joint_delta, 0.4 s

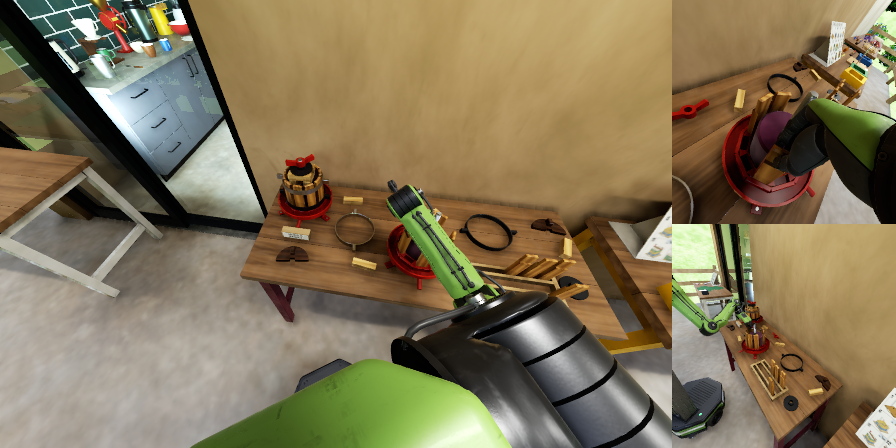R joints 6 35 107 -112 104, 426 -433 203, 18 2 -98, -24 -97 -6, 6, tips 15 35 125, 24 56 126, 7 56 126, -10 43 55. Torso joints 837. Base. Head -23 53. Camera 119 -30 804, 56 -24 -80, -39 -92 0

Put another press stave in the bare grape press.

R496497494510503494t502512497i499493497m499493497r500500500 E500500
